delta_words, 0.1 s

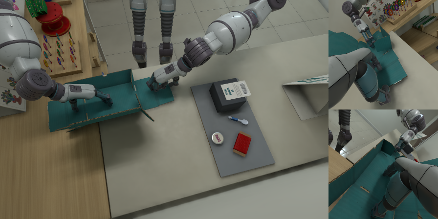R -285 791 361, 7 99 -12, 95 -3 32, 115, tips 25 -11 152, 30 118 157, 6 130 154. L 24 795 459, -4 100 -8, 96 6 29, 35, tips 24 -20 139, 23 -95 139, 9 -54 93. Base. Camera 1633, 4 92 40, 100 -4 0

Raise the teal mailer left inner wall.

R down 12 away 1 tipaway 0 close 2t500502500i500499500m500500500 L left 13 up 15 near 3 tipaway 2 tipright 9 close 15t501488498i500500500m500500500 B500500500
